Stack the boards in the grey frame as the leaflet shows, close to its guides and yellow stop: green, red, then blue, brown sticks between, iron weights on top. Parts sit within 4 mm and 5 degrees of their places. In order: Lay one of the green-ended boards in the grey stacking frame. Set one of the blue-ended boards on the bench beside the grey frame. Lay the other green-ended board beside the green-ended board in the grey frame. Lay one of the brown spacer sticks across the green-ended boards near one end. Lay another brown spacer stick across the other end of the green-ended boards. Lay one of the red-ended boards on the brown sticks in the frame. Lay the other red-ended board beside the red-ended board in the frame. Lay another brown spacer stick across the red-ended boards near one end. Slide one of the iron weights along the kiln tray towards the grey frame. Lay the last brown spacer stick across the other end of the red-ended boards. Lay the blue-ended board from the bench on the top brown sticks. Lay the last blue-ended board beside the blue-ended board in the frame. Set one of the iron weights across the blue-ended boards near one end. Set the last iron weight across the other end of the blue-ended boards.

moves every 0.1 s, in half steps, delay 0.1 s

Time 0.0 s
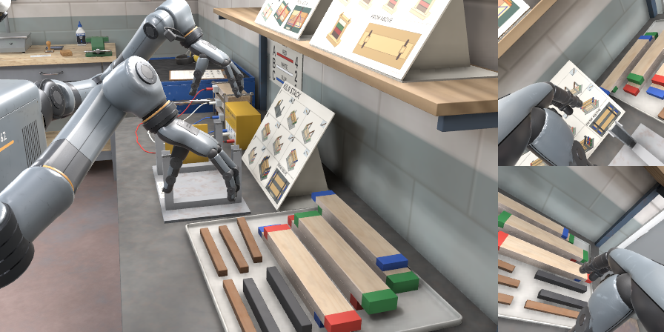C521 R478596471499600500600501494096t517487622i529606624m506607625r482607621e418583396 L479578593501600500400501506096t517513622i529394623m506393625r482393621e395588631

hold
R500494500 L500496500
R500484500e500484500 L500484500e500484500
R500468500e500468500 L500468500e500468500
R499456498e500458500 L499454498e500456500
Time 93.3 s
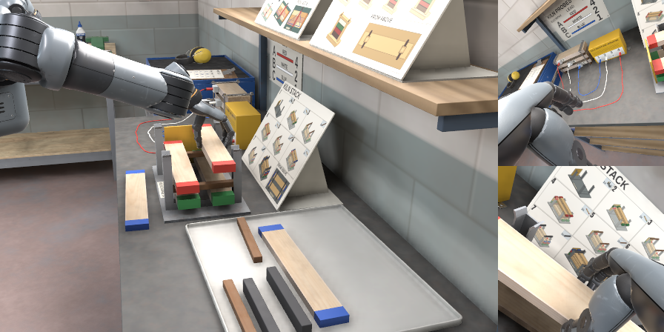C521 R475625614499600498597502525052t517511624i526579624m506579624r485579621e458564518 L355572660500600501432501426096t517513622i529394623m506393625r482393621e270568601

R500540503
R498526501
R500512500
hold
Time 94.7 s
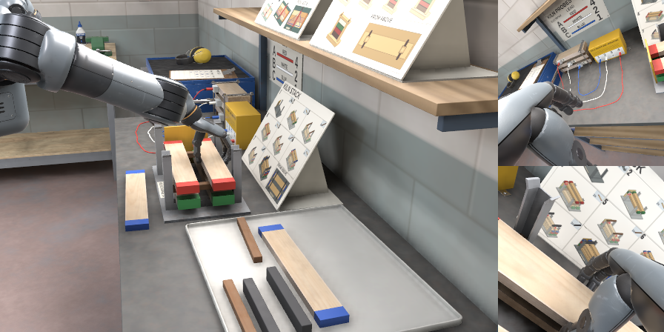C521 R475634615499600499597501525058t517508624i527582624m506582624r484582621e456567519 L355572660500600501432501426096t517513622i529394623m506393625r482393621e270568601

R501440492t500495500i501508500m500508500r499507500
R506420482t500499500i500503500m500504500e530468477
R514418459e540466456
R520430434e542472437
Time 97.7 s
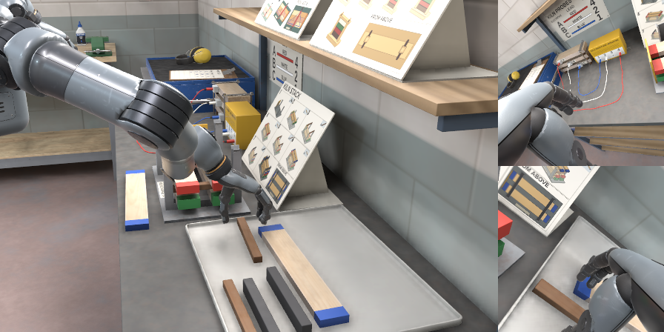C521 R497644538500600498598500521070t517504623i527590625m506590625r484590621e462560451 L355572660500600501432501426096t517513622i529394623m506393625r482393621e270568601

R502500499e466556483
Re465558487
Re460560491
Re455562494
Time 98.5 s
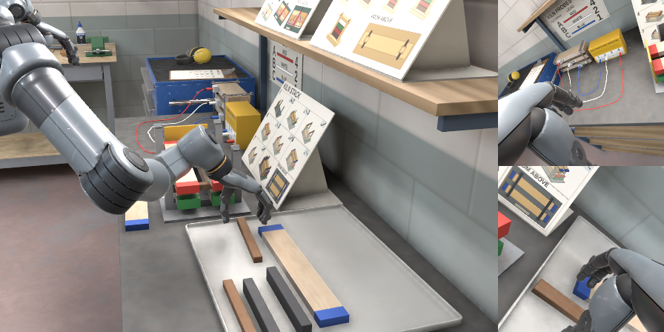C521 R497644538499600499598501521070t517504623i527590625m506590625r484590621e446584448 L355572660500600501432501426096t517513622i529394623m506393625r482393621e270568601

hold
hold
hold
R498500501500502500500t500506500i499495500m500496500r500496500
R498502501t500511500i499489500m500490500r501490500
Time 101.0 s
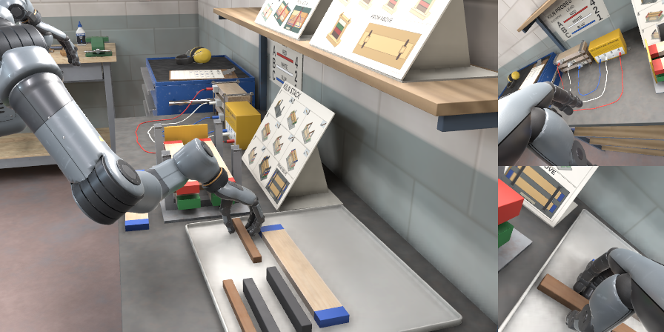C521 R495652538500600499598500520027t517525624i525568624m506568625r485569621e443587449 L355572660500600501432501426096t517513622i529394623m506393625r482393621e270568601

hold
R500500500t500507500i500496500m500495500r500495500
R500502500
Rm500494500r500495500
Rt500500499i500496501m500494500r500499500
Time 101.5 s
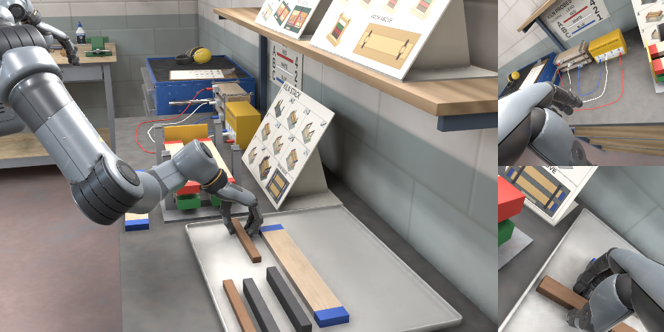C521 R495652538500600499598500520020t517529624i525566624m506565625r486566621e443587449 L355572660500600501432501426096t517513622i529394623m506393625r482393621e270568601

Ri500496500m500499499
Ri500495500m500500499r500501500
Ri499493499
R500496500t501508498i500495498m500496499r500498499
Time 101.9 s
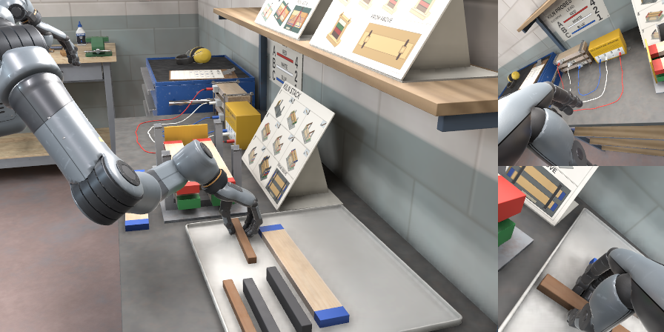C521 R495652538500600499598500520018t517528623i525562625m506563625r486565621e443587449 L355572660500600501432501426096t517513622i529394623m506393625r482393621e270568601

R500480500t503524492i499488495m500491497r500496499
R500460500t505537484i499482491m500488495r500495498
R497434505t505539482i498479491m500488495r500495499
R494414512500496500500
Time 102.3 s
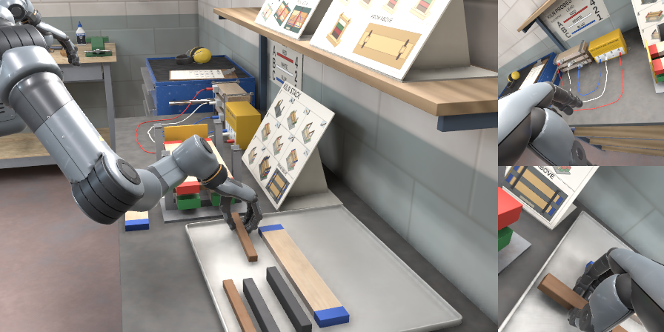C521 R495648538500600499598500520014t517530623i525560624m506561624r486563621e443586448 L355572660500600501432501426096t517513622i529394623m506393625r482393621e270568601

R487410525499484498500
R480412539499474498500i498478490r500495498
R477424548499468498500t505536483m500487494e531474514
R473436554497464500500e533476520
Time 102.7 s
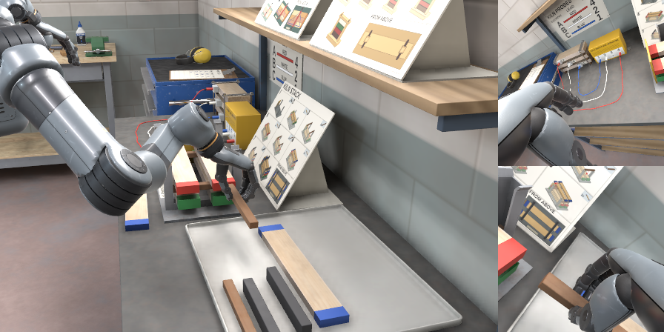C521 R492627545502600499594499534014t516531623i525561624m506562624r486563621e449580448 L355572660500600501432501426096t517513622i529394623m506393625r482393621e270568601

R471444561497464500500e531482529
R469452565499464498500
R466458567500464497500
R465462568499464498500
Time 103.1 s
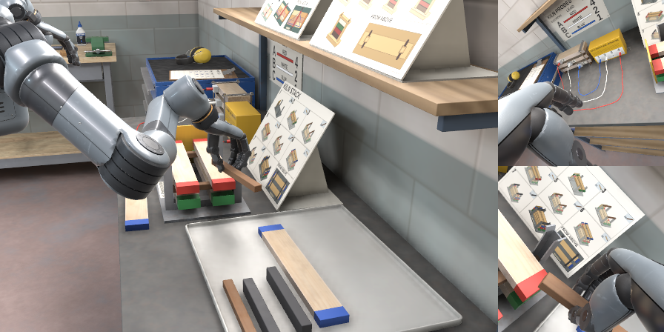C521 R486616557503600498583499556014t516531623i525561624m506561624r486562620e454578454 L355572660500600501432501426096t517513622i529394623m506393625r482393621e270568601

R464466571499464498500
R465472573500464500500
R464478574500464500500
R462480575500464497500
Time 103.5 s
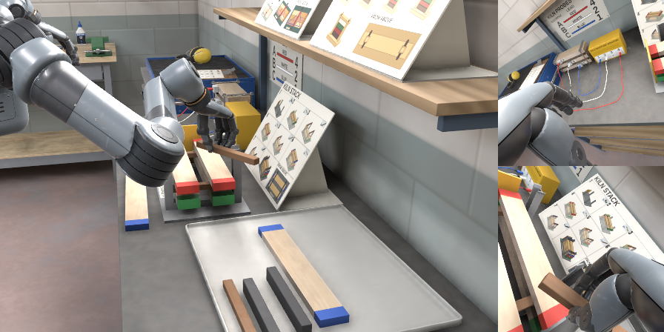C521 R478608575505600498562498579014t516531623i525561624m506561624r486562620e460577468 L355572660500600501432501426096t517513622i529394623m506393625r482393621e270568601

R462484575500464497500
R461488576500462500500
R461492576500464500500
R463492577500464497500
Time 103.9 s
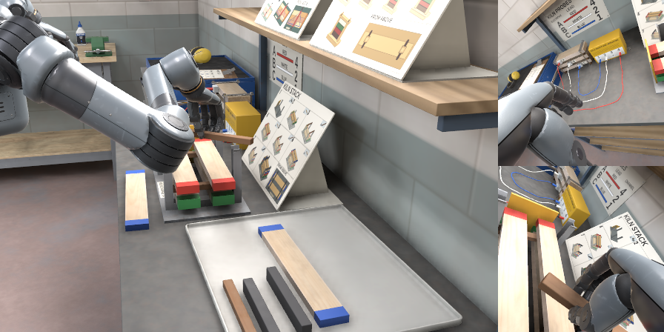C521 R470606590506600499540499591014t516531623i525561624m506561624r486562620e462576479 L355572660500600501432501426096t517513622i529394623m506393625r482393621e270568601

R463496577500464497500
R461498576502464499500
R462500575500464500500
R462502575499464498500
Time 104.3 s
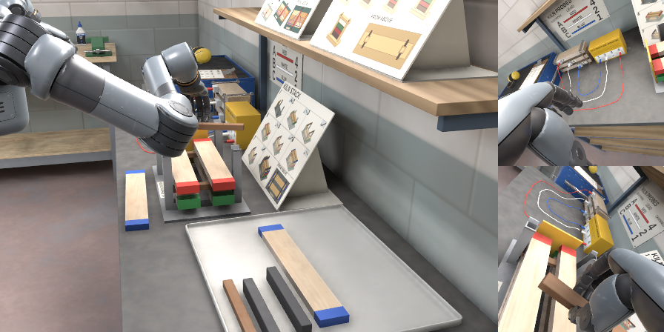C521 R462605607508600500514499599014t516531623i525561624m506561624r486562620e462574495 L355572660500600501432501426096t517513622i529394623m506393625r482393621e270568601

R463504577500464497500
R462504578502464499500
R460504579502468499500
R460504579500474497500
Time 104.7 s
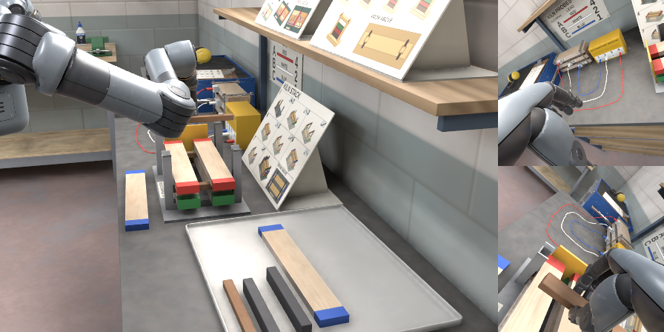C521 R453606627508600502482499598014t516531623i525561624m506561624r486562620e457568516 L355572660500600501432501426096t517513622i529394623m506393625r482393621e270568601

R466504567500484500500
R475502550500492500500
R488502524
hold
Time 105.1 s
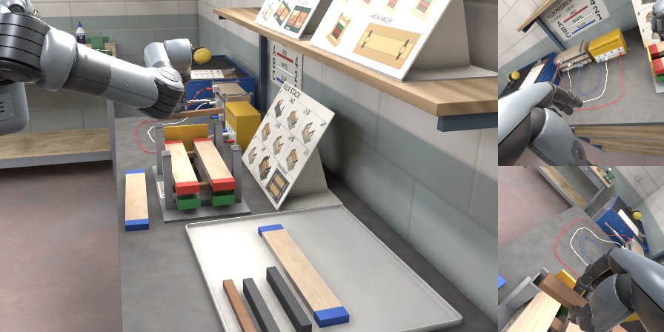C521 R446607639509600502471501596014t516531623i525561624m506561624r486562620e452564527 L355572661500600501432501426096t517513622i529394623m506393625r482393621e270568601

hold
R502498499
R500500500
R497506502504504499500
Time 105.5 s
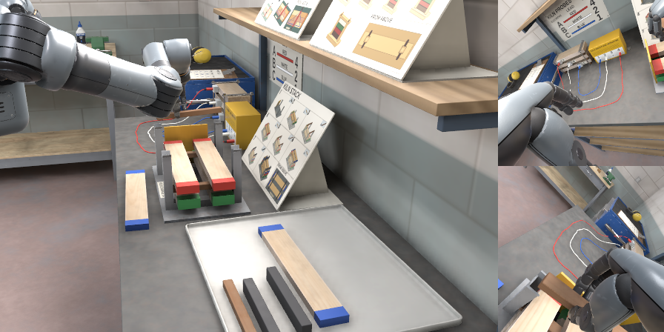C521 R446607640509600503472500596014t516531623i525561624m506561624r486562620e451564527 L355572660500600501432501426096t517513622i529394623m506393625r482393621e270568601

R498512504506508498500
R498516501506508495500
R498518501506508495500
R498524501e499510493
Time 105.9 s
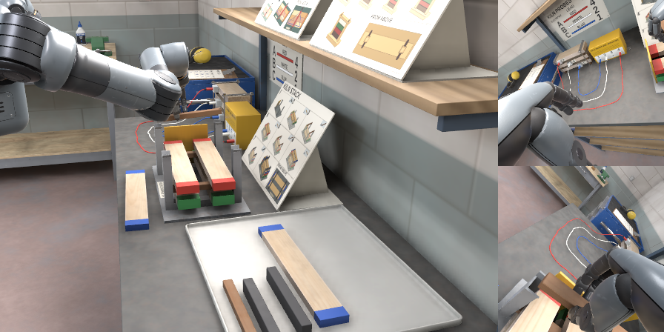C521 R446609641511599506476497597014t516531623i525561624m506561624r486562620e451567526 L355572660500600501432501426096t517513622i529394623m506393625r482393621e270568601

R497526500e500506497
R496526498t506536483m500486493
R493526498501500502500
R496522498500500503500
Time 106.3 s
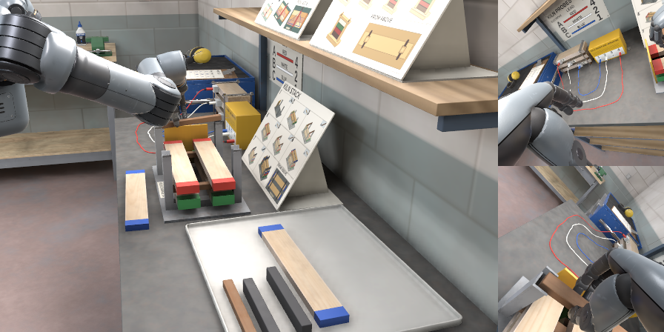C521 R445614641512599507478496597014t516531623i525561624m506561624r486562620e451569525 L355572660500600501432501426096t517513622i529394623m506393625r482393621e270568601

R500520500498500504500
R503526500499500506500
R506534501499500508500
R503540500499500508500
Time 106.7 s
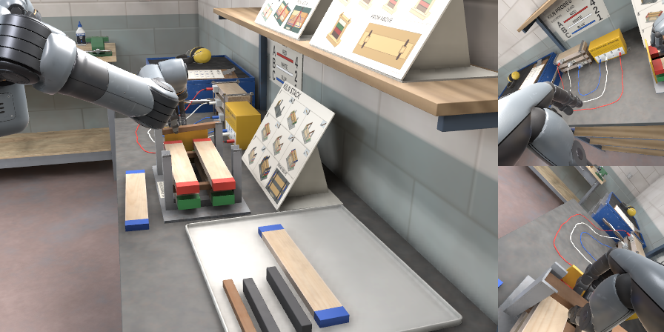C521 R445621641508599506478496597014t517531623i525560624m506561624r486562620e448571526 L355572660500600501432501426096t517513622i529394623m506393625r482393621e270568601

R503542500498502507500
R502534499
R500524500
R500512500
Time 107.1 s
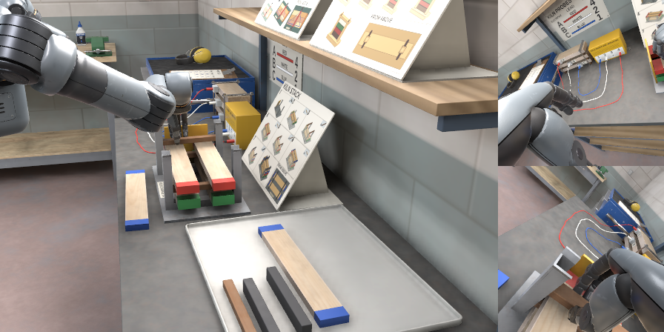C521 R445629641504600505479496598014t517531623i525560624m506561624r486562620e446573527 L355572660500600501432501426096t517513622i529394623m506393625r482393621e270568601

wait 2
Rt504528489i499484494m500490496r500497499
Rt501510497i500494498m500496498r500499500
R500496500t500499500i500501500m500501500r500501500
Rt500499500i500501500m500501500r500501500
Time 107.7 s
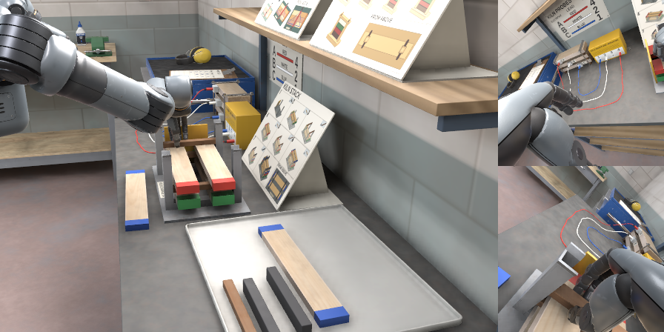C521 R445630641504600505479496598015t517530623i525561624m506562624r486562620e446573527 L355572660500600501432501426096t517513622i529394623m506393625r482393621e270568601

R500496500t500499500i500502500m500502500r500502500
R499494498t500499500i500502500m500502500r500503500
R499480498t500495500i501506500m500506500r499506500
R500466497t500489500i501512500m500511500r499511500
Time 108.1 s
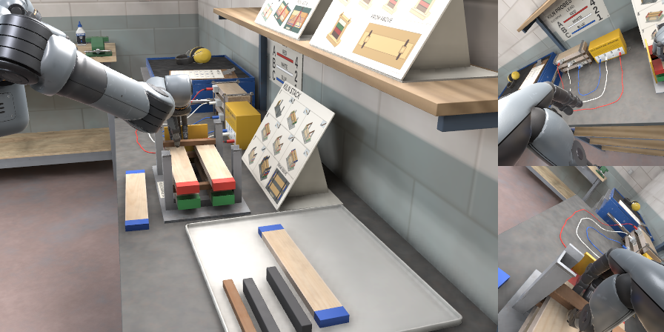C521 R445629641504600505479496598019t517528623i525563625m506564624r486564620e446573527 L355572660500600501432501426096t517513622i529394623m506393625r482393621e270568601

R504448492t500486500i501516500m500515500r499513501
R507438479t500484500i502518500m500518500r499515501
R519448452t500483500i502518500m500518500r498517501
R531466425500504500500t500486500i501513500m500514500r499515500
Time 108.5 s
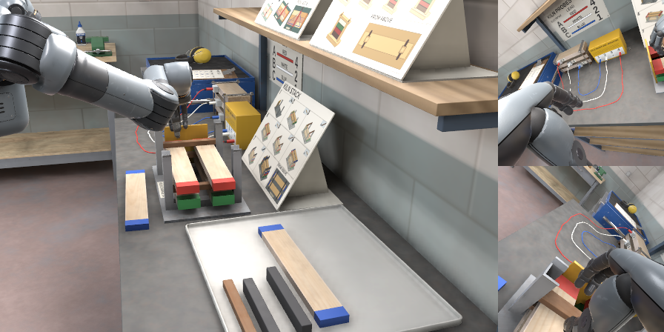C521 R446619639505600505479496598048t517515623i526579625m506579624r485578621e450571524 L355572661500600501432501426096t517513622i529394623m506393625r482393621e270568601

R536484406500508503500e545512409
R538496399500512503500r500504499e539512401
R540506398498518501500t500499500i500501500
R538512399498522501500
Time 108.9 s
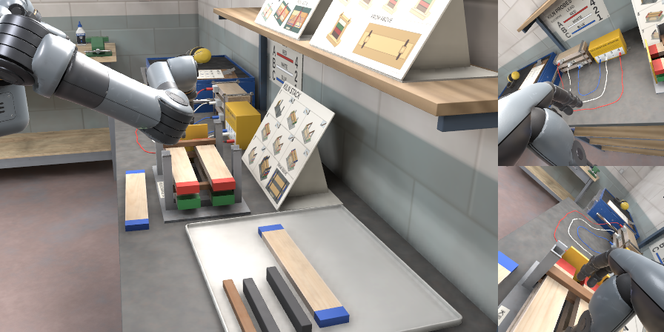C521 R454614617504600506486495599075t517501623i528592625m506593624r483593621e461574499 L355572660500600501432501427096t517513622i529394623m506393625r482393621e270568601

R538516402498522501500
R539518401498522501500
R539520401497524502500
R538520399497524502500
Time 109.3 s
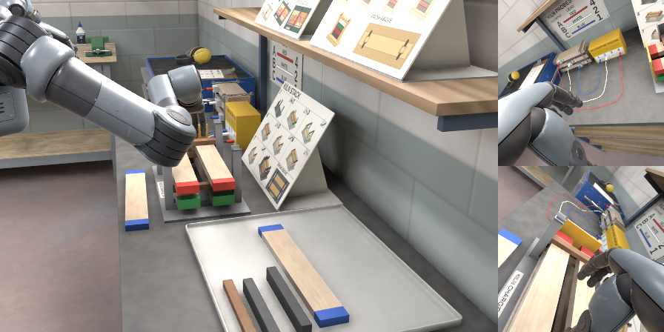C521 R462616598505600505501495600075t517501623i528592625m506593624r483593621e462576482 L355572660500600501432501426096t517513622i529394623m506393625r482393621e270568601

R536520400498522501500
R536522400498522501500
R538522402498524501500
R538522402498524501500
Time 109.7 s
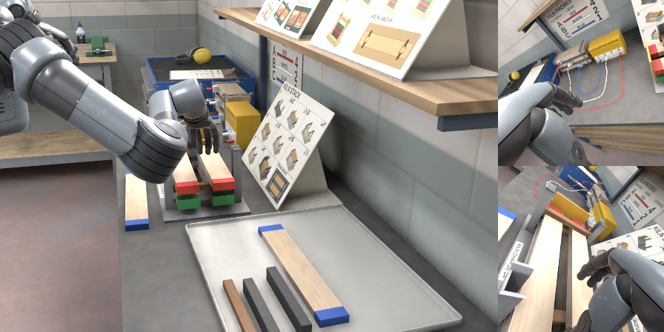C521 R471621573504600503521496598075t517501623i528592625m506593624r483593621e458574456 L355572660500600501432501426096t517513622i529394623m506393625r482393621e270568601

R533520403498522501500
R532520401498522501500
R532520401498522501500
R531520400498524501500
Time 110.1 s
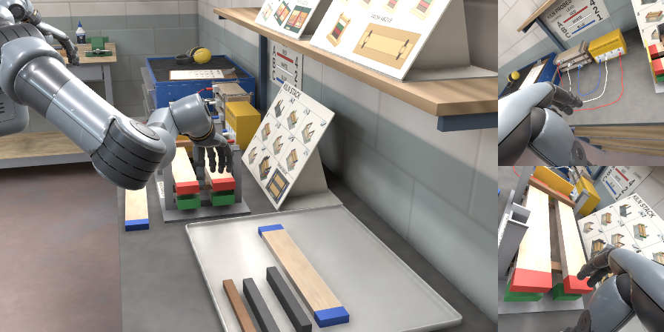C521 R478626551504600502538496592075t517501623i528592625m506593624r483593621e451567438 L355572660500600501432501426096t517513622i529394623m506393625r482393621e270568601

R529520401498524501500e461456431
R528520399498522501500
R528518399498522501500
R527518398498524501500
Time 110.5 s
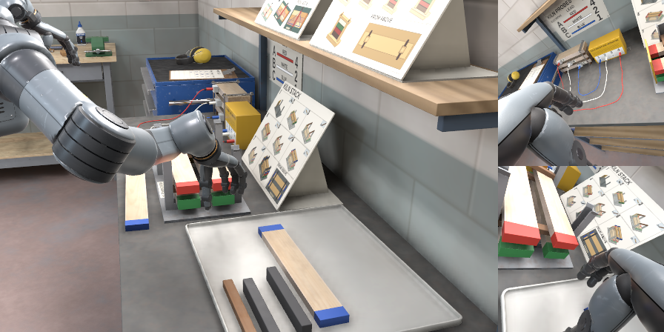C521 R484629532503600502552497585075t517501623i528592625m506593624r483593621e444559427 L355572660500600501432501426096t517513622i529394623m506393625r482393621e270568601

R525516399500524500500
R524516398498524501500
R523516396498522501500
R523514396498522501500
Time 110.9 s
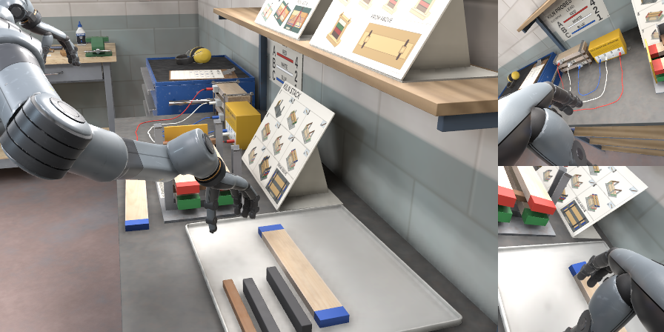C521 R490633506502600501568498573075t517501623i528592625m506593624r483593621e429552414 L355572660500600501432501426096t517513622i529394623m506393625r482393621e270568601

R521514397498524501500
R521514397498524501500
R518512397498522501500
R517510395498522501500
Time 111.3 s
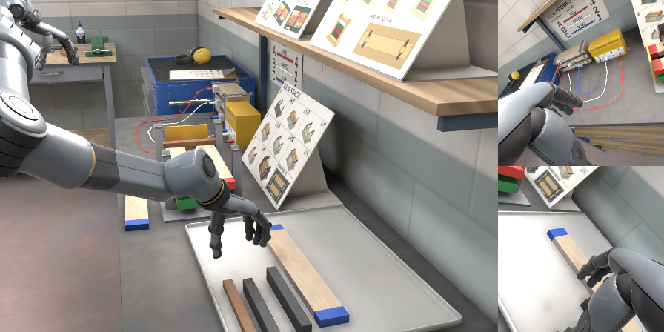C521 R495636483501600501580498560075t517501623i528592625m506593624r483593621e418549409 L355572660500600501432501426096t517513622i529394623m506393625r482393621e270568601

R517510395498524501500
R517508395497524500500
R517508395499522498500e453508491
R516508396500522500500e449528497
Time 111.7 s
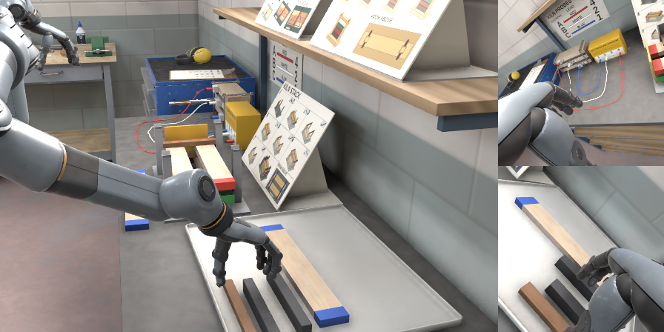C521 R498637462501600500588499547075t517501623i528592625m506593624r483593621e411547407 L355572660500600501432501426096t517513622i529394623m506393625r482393621e270568601

R516508396498522501500e454532500
R516506396498520501500e464530503
R514506398498514501500e472528504
R511506407498510501500e481524505
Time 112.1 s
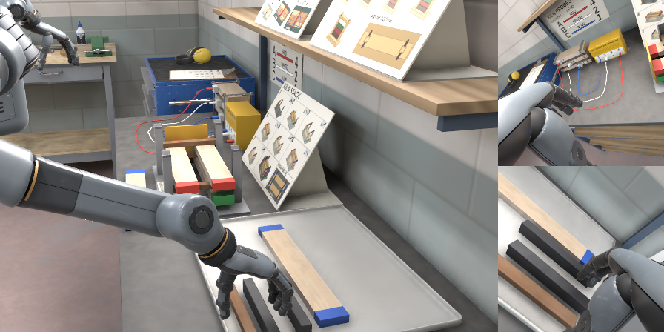C521 R501639439501600500595500532075t517501623i528592625m506593624r483593621e401552406 L355572660500600501432501426096t517513622i529394623m506393625r482393621e270568601

R508504445e491518505
R504500482
hold
hold
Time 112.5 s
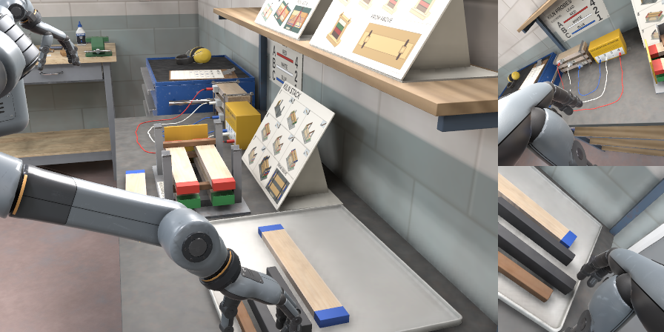C521 R503640426500600499596500528075t517501623i528592625m506593624r483593621e399556407 L355572660500600501432501426096t517513622i529394623m506393625r482393621e270568601

hold
hold
R503502478e498506501
R506504459500502500500e495512504
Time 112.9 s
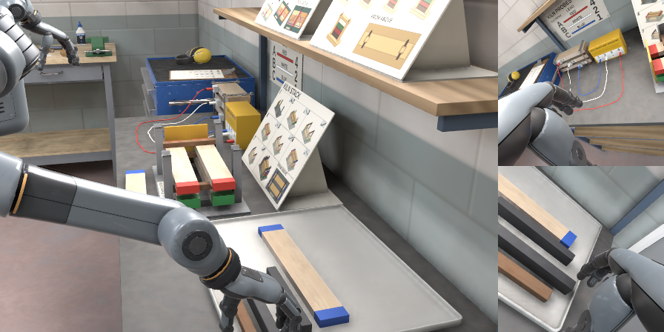C521 R503640426500600499596500528075t517501623i528592625m506593624r483593621e399556407 L355572660500600501432501426096t517513622i529394623m506393625r482393621e270568601

R505502471e500508503
hold
hold
hold
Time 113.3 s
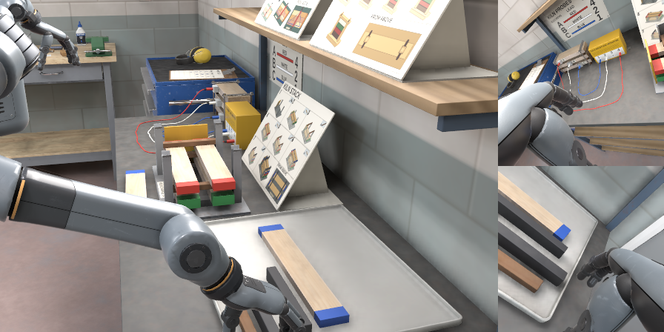C521 R504640421500600499596500527075t517501623i528592625m506593624r483593621e399557407 L355572660500600501432501426096t517513622i529394623m506393625r482393621e270568601

hold
R497508502e495512504
R494520502e493524508
R496530501502498499500e493536513
